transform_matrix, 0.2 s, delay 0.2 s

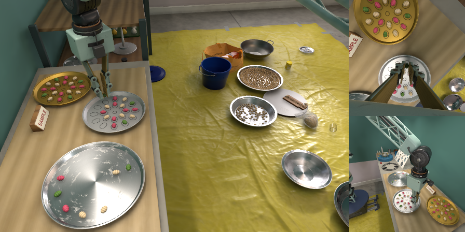R 745 712 67, 0 0 -100, 52 -86 0, 14. Camera -53 538 658, 73 -8 -68, -11 -99 0
matrix: 0.856 0.517 -0.002 0.745 0.517 -0.856 -0.001 0.712 -0.002 0.000 -1.000 0.067; gripper: 0.014

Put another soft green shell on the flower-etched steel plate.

matrix: 0.856 0.517 -0.002 0.745 0.517 -0.856 -0.001 0.712 -0.002 0.000 -1.000 0.056
